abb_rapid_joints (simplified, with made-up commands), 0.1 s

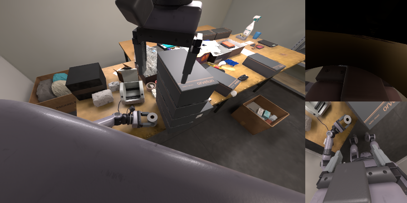R joints 119 -3 -83 82 -62 98 -92, 335 65 472, 0 0 -100, 0 -100 0, 94. L joints 10 35 -43 76 138 -37 65, 419 125 42, 41 -87 -26, 90 43 -1, 63. Torso joints 382. Camera 130 24 623, 58 19 -79, 31 -95 0
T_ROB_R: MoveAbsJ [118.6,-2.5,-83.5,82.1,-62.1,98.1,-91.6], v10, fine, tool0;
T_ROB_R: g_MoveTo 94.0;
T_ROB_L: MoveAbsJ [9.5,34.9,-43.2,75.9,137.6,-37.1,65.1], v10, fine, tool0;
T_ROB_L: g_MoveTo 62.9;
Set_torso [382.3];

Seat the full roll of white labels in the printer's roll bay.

T_ROB_L: MoveAbsJ [9.5,34.9,-43.2,76.0,137.6,-37.0,65.1], v10, fine, tool0;
T_ROB_L: g_MoveTo 53.0;
